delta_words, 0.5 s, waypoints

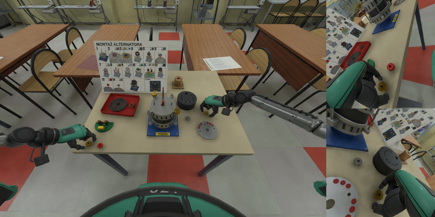R 243 529 395, 0 100 1, -70 -1 72, 23, tips 15 20 124, 15 73 125, 7 43 74, -10 40 66, -21 39 60. L -349 529 215, 0 100 -1, -72 0 -70, 22, tips 15 -21 124, 15 -73 125, 6 -43 74, -10 -40 66, -21 -39 59. Base. Head 0 48. Camera 1364, 0 78 63, 100 0 0

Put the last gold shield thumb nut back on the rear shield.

R right 0 close 12t500509500i500492500m500500500r500501500l501500499 L right 0 close 13t500491500i500508500m500500499r500500500l500499499 B500500500
